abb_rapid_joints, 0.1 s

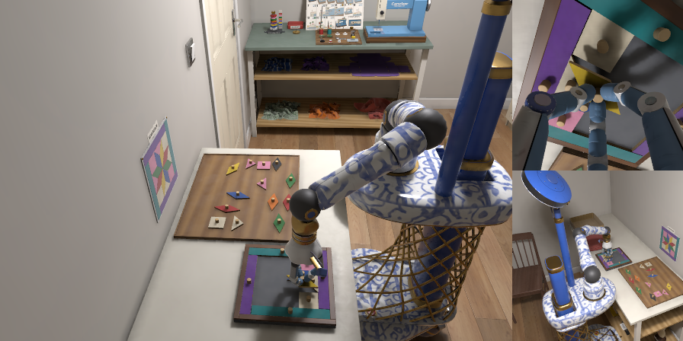R joints -90 62 -58 85 56 64 23, 361 445 856, 1 0 -100, 100 -3 1, 7, tips 0 -11 146, 10 6 146, -9 6 146. Torso joints 530. Base. Camera 377 1150 1717, 10 -80 -59, -99 -9 -5
MoveAbsJ [-90.1,62.4,-57.5,84.9,56.0,63.9,23.4], vmax, fine, tool0;
g_MoveTo 6.8;
Set_thumb [0.0,-11.2,146.0];
Set_index [10.4,6.1,146.4];
Set_middle [-9.4,5.6,146.5];
Set_torso [530.1];
Set_base [0.0,0.0,0.0];

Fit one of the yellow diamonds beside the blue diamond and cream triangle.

MoveAbsJ [-90.1,63.8,-57.9,85.0,57.6,63.7,22.3], vmax, fine, tool0;
g_MoveTo 0.0;
Set_thumb [0.0,-3.2,141.9];
Set_index [0.0,-0.5,140.1];
Set_middle [1.8,-1.1,140.0];
Set_base [0.0,0.2,0.0];
